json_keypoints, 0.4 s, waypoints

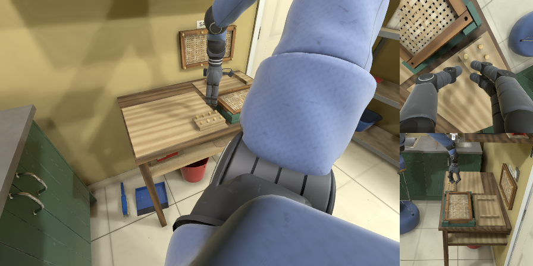R 380 -791 114, 1 0 -100, -26 97 0, 16, tips 0 -20 177, 15 18 178, -15 19 178. Base. Head -63 42. Camera 90 -83 582, 34 -66 -67, -89 -45 0
{"arm": {"points": [379.3, -791.1, 233.8, 384.9, -808.5, 113.9, 375.6, -773.4, 113.8], "thumb": [0.0, -20.1, 176.6], "index": [15.2, 18.4, 178.2], "middle": [-15.2, 18.9, 178.3]}, "base": [0.0, 0.0, 0.000], "head": [-1.098, 0.729]}

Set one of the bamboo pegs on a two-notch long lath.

{"arm": {"points": [411.2, -740.2, 233.5, 424.0, -753.7, 113.5, 398.8, -726.4, 113.5], "thumb": [0.0, -20.9, 176.9], "index": [15.2, 19.4, 178.2], "middle": [-15.2, 19.3, 178.4]}}
